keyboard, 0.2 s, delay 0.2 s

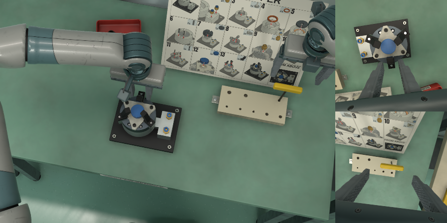R 345 1116 477, 0 100 0, 98 0 -19, 105. L -62 1187 454, 0 100 0, -98 0 20, 36. Base. Camera 1328, 1 95 32, 100 -1 0

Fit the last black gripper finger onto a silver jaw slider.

L> a30 r20 s2
